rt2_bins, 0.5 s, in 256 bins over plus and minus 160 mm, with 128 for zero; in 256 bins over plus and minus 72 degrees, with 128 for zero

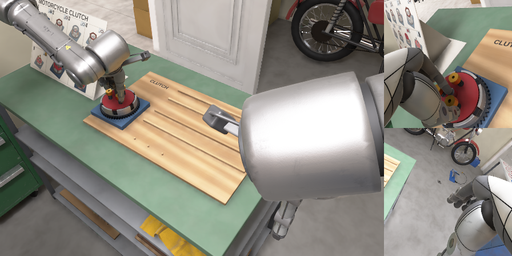R 536 -318 304, 0 0 -100, 100 0 0, 104, tips 9 -10 133, 25 112 135, 7 113 135, -11 113 131. L 571 303 93, 1 -2 -100, -19 -98 1, 12, tips 15 -30 134, 16 -71 136, 7 -46 79, -11 -43 71. Camera 283 -392 659, 45 55 -71, 76 -65 -2

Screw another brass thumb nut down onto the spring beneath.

0 128 128 128 128 128 128 0 128 128 128 128 128 128 128 128 128 128 128 128 128 127 128 129 128 157 238 128 125 128 129 134 128 128 127 129 128 128 128
